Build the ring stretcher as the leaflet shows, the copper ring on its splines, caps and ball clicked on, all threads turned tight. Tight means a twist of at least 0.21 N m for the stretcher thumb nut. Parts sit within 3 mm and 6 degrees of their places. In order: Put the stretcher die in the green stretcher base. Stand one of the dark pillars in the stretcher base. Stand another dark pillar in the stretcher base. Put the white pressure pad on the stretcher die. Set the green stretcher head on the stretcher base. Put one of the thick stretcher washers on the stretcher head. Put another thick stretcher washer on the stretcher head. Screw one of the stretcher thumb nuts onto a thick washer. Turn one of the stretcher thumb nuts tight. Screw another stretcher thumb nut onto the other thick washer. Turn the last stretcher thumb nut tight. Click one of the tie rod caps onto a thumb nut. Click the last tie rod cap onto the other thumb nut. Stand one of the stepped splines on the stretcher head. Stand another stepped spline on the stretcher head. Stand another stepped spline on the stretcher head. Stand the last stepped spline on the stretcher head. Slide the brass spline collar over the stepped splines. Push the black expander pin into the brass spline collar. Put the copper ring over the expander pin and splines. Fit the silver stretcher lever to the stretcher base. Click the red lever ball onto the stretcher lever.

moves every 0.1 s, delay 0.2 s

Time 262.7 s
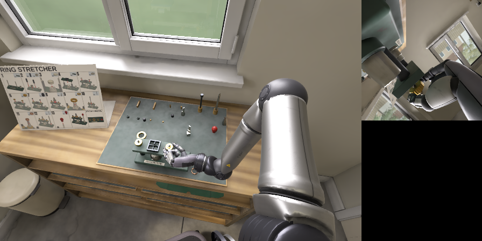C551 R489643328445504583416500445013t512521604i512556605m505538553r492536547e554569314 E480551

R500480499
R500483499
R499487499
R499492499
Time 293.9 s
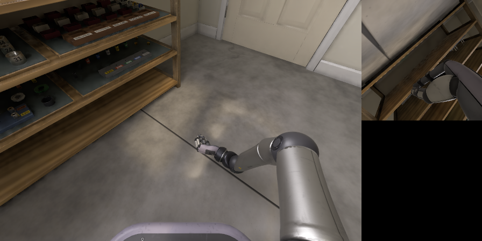C549 R521662362477504597403500477000t512534604i515543605m506537557r492535551e564589299 E500549

E469491
E438482
E405472
E377463
E356457
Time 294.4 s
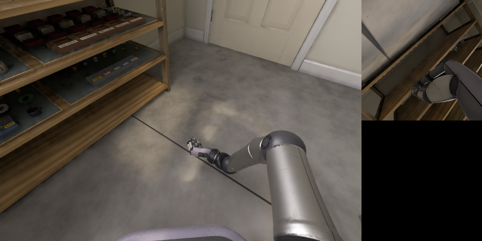C547 R507663363467504594406500467000t512534604i515543605m506537557r492535551e556590305 E494547

E345454
E345454
E355457
E375463
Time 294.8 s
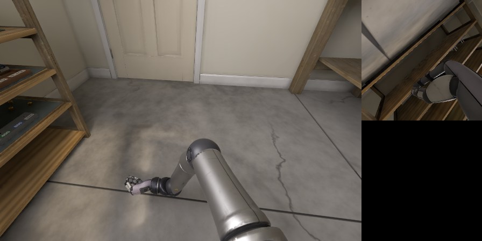C537 R433667346422504562438500422000t512534604i515543605m506537557r492535551e506594323 E462537

E403471
E438482
hold
hold
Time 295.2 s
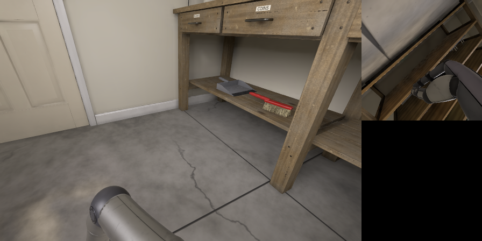C528 R380670292401504510490500401000t512534604i515543605m506537557r492535551e454597312 E429528

hold
hold
hold
hold
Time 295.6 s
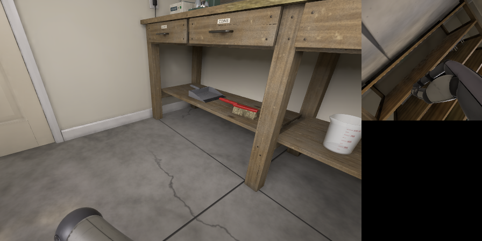C526 R374671279400504499501500400000t512534604i515543605m506537557r492535551e445598306 E423526

hold
E506500
E521500
E542501
E567501
E591502
E614502
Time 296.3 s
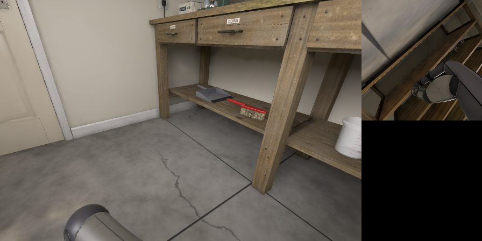C526 R378671287400504506494500400000t512534604i515543605m506537557r492535551e451598310 E427526

E634502
E651502
E665503
E676503
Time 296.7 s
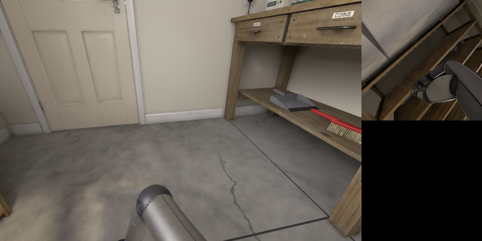C527 R415671333412504548452500412000t512534604i515543605m506537557r492535551e490598322 E452526

E683504
E685503
E683503
E677503
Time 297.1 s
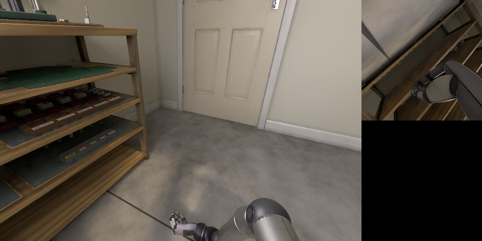C527 R506671362467504594406500467000t512534604i515543605m506537557r492535551e556598304 E494527

E667503
E653503
E636503
E617502
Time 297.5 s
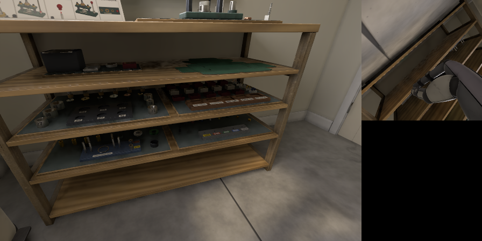C528 R598670319542504591409500542000t512534604i515543605m506537557r492535551e592597243 E538528

E594502
E569501
E543501
hold
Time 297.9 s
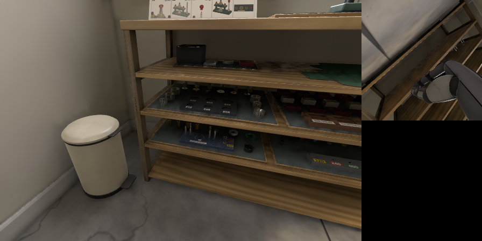C528 R630670255582504557443500582000t512534604i515543605m506537557r492535551e587597193 E569528

hold
hold
hold
hold
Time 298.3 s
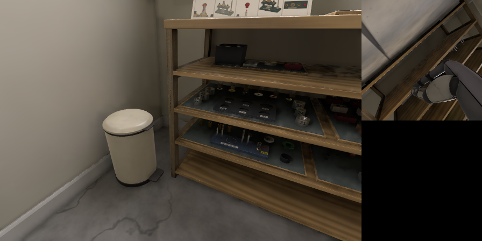C529 R633670236590504544456500590000t512534604i515543605m506537557r492535551e581597180 E577529

hold
R495500503500497500500
R489500506500493500500
R482500510500488500500
R477499512500484500500
R473499513500481500500
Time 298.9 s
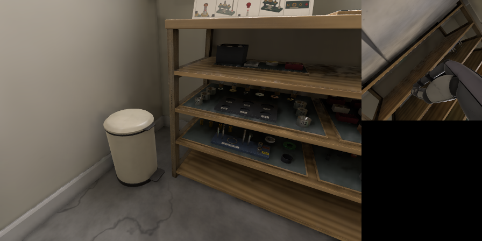C529 R631670237588504547453500588000t512534604i515543605m506537557r492535551e581597180 E577529

R470499512500480500500
R468499511500479500500
R467499509500479500500
R467499507500479500500
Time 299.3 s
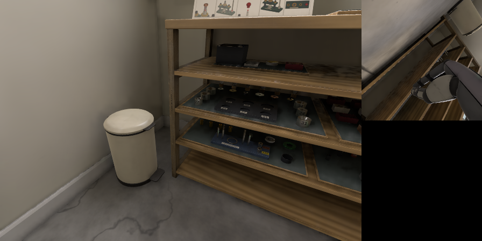C529 R622670241577504564436500577000t512534604i515543605m506537557r492535551e581597182 E577529

R466499505500479500500
R467499503500480500500
R469499502500480500500e501500512
R474500501500483500500
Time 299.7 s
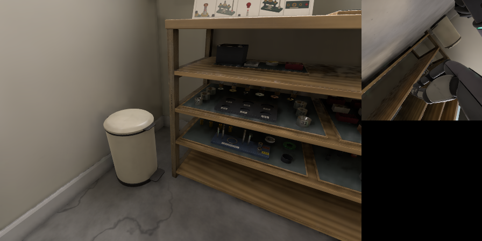C529 R611670244561504579421500561000t512534604i515543605m506537557r492535551e581596184 E577529

R480500500500487500500
R487500500500492500500
hold
hold
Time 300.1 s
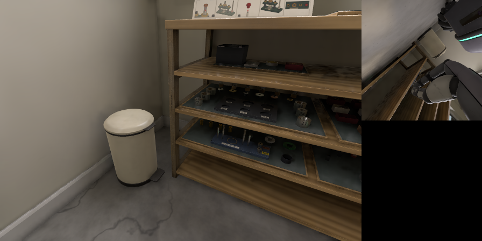C529 R603670245546504589411500546000t512534604i515543605m506537557r492535551e581596187 E577529

hold
Ri500496499
hold
hold
B501495506
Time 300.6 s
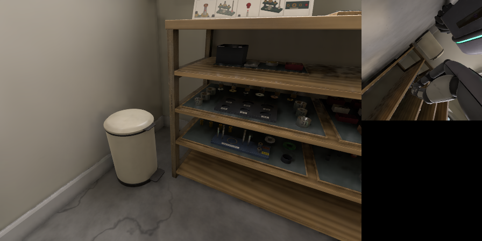C529 R602670245544504590410500544000t512534604i515543606m506537557r492535551e581596188 E577529

B504485518
B507474531
B511464543
B513456554
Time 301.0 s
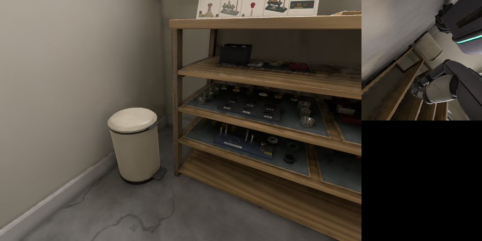C529 R602670244544504590410500544000t512533604i514542605m506537557r492535551e581596188 E577529

B516449563
B518443570
Ri501497499 B520439574
B521437577
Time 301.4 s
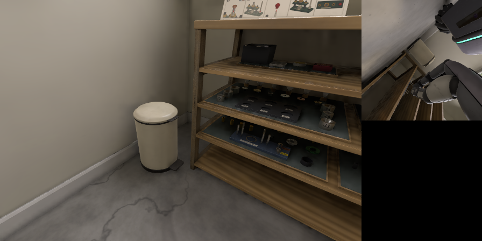C529 R602670244544504590410500544000t512533604i514542605m506537557r492535551e579596188 E577529

B521437578
B520438577
Rt501505498 B519441572
Ri500498499 B517447565
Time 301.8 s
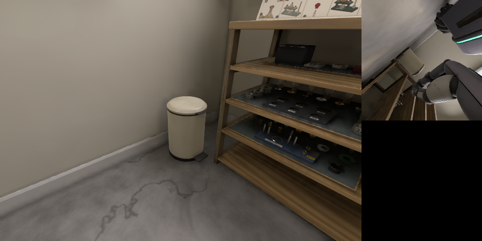C529 R602670245544504590410500544000t512533604i515541605m506537557r492535551e579596188 E577529

B514454557
B511462547
Rt500504499i500499500 B509471536
B506481523
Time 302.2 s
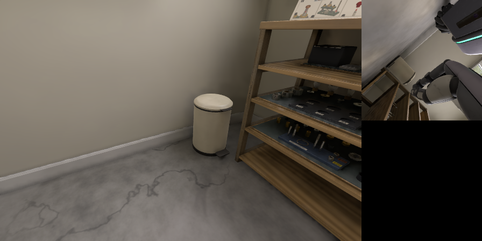C529 R602670245544504590410500544000t512533604i515541605m506537557r492535551e580596188 E577529

Ri500499499m500500501r500500501 B502491511
B500497505
Rm499500500r499500500 B499499508
Ri500500499m500500499r500500499 B498497516
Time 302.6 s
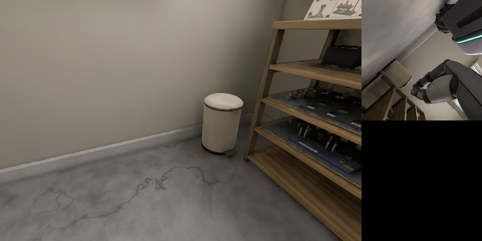C529 R602670245544504590410500544000t512533604i515542605m506537558r492535551e581596188 E577529

Rt500503499i500501500m500500501r500499500 B497495523
Rr500500501 B496493530
B495492537
Rr500500501 B495490544
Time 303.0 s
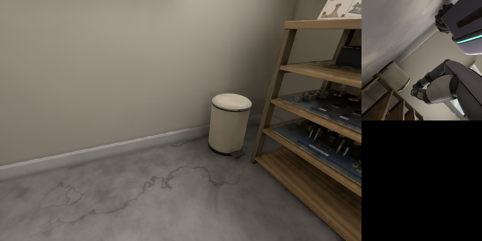C529 R602670245544504590410500544000t512532604i515541605m505537558r492534551e581596187 E577529

B494489550
B494487555
B493486561
B493485566
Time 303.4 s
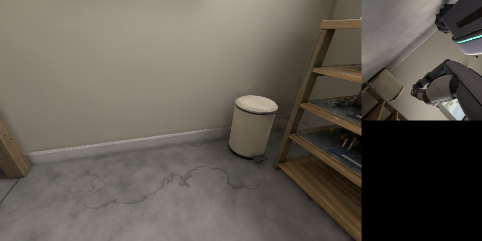C529 R602670245544504590410500544000t512532604i515541605m505537559r491534552e581596186 E577529

B492484570
B492483574
B492482578
B492482581
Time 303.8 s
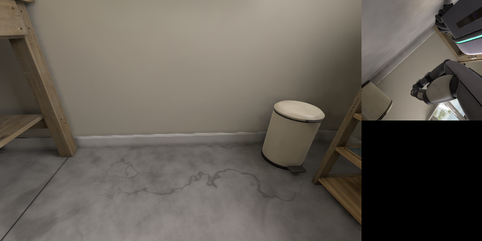C529 R602670245544504590410500544000t512532604i515541605m505537559r492534552e581596186 E577529

B491481583
B491481584
B491480585
B491480586
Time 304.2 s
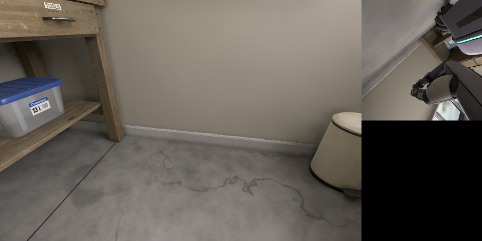C529 R602670245544504590410500544000t512532604i515541605m505537559r492534552e581596186 E577529

Rt500503498 B491480587
B491481586
Rt501504498 B491481585
Ri501500500m500500499r500500499 B491481583
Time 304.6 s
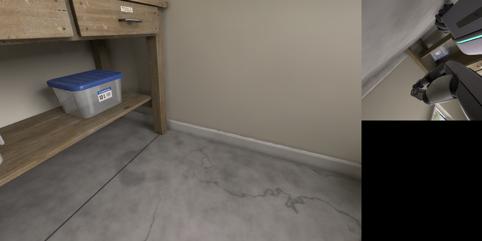C529 R602670245544504590410500544000t512532604i515541605m505537559r492534552e581596186 E577529

B491482580
B492483577
Rt500504499m500500499 B492483573
B492484570
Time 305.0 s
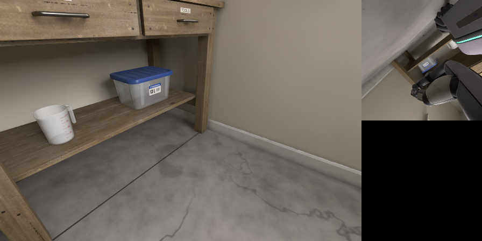C529 R602670245544504590410500544000t512532603i516541605m505537558r492534552e581596186 E577529

B493485565
B494487560
B494488554
B494489549
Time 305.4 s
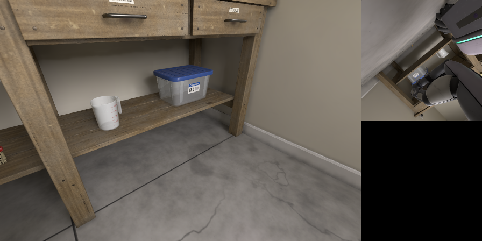C529 R602670245544504590410500544000t512532604i516541605m505537557r492534551e581596186 E577529

B495490543
B496492536
B496494529
B497495523
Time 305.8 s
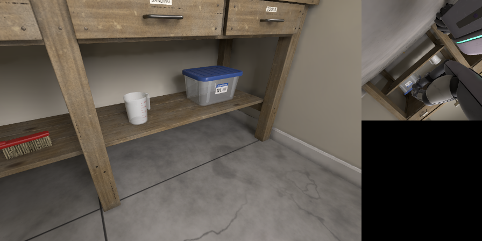C529 R602670245544504590410500544000t512532604i516541605m505537557r492534551e581596187 E577529

B498496516
B499498508
hold
hold
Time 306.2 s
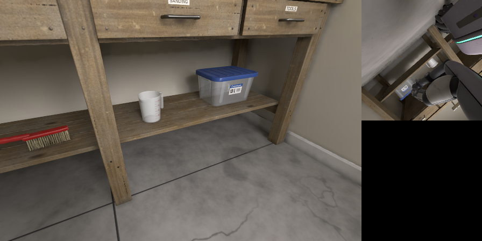C529 R602670245544504590410500544000t512532604i516541605m505537557r492534551e581596188 E577529

hold
B500500499
Ri500500499 B501501495
Ri500500499 B502503489
B503506483
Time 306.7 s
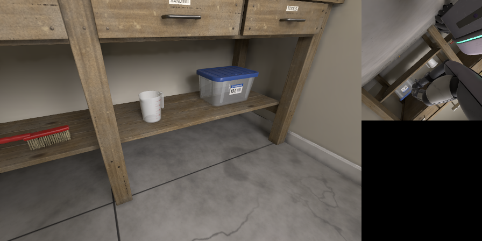C529 R602670245544504590410500544000t512532604i516541605m505537557r492534551e582596188 E577529

B504508477
B505509471
B506510466
Ri500501500 B507512460
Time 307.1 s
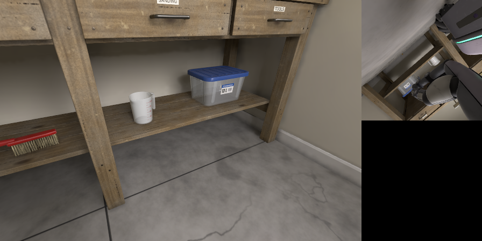C529 R602670245544504590410500544000t512532604i516541605m505537557r492534551e582596188 E577529

B508514455
B509515450
B510516445
B511518440
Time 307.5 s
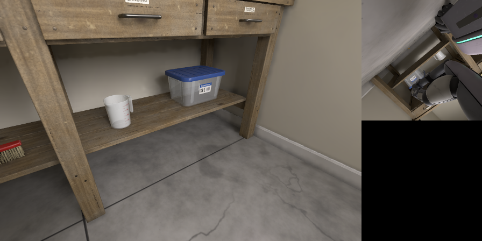C529 R602670245544504590410500544000t512532604i516541605m505537557r492534551e582596189 E577529

B512519436
B513520432
B514521428
B514522425
